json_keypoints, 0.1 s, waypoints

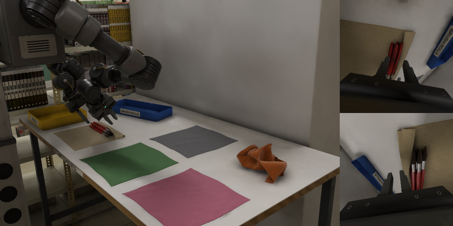R 360 -25 62, 56 26 -79, -82 0 -58, 19. L 309 88 55, 45 -25 -86, 88 -1 47, 37. Base. Camera -282 -1322 514, 57 77 -29, 80 -60 -4
{"right": {"points": [293.0, -55.7, 156.2, 376.1, -24.6, 73.0, 343.9, -24.5, 50.2]}, "left": {"points": [254.9, 118.4, 157.5, 334.1, 88.2, 67.9, 283.9, 88.6, 41.4]}, "base": [0.0, 0.0, 0.000]}

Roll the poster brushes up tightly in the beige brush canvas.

{"right": {"points": [326.6, -57.4, 159.8, 401.4, -25.5, 69.4, 367.3, -25.6, 49.7]}, "left": {"points": [266.6, 120.0, 164.4, 335.1, 89.8, 66.8, 285.3, 90.2, 46.6]}, "base": [0.2, 0.0, 0.000]}
